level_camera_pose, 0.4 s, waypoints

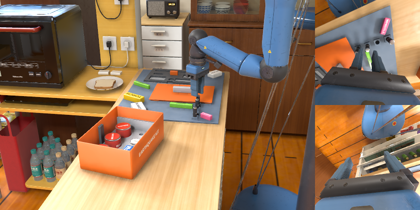R 504 587 1689, 0 100 0, -43 0 -90, 94. L 146 616 1461, 0 100 0, -66 0 -75, 28. Base. Camera 707, -1 42 91, 100 3 0
R626647672500600500457500410094 L537654615500600500434500425028 B500500500

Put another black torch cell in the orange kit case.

L536665615500600501434501425028
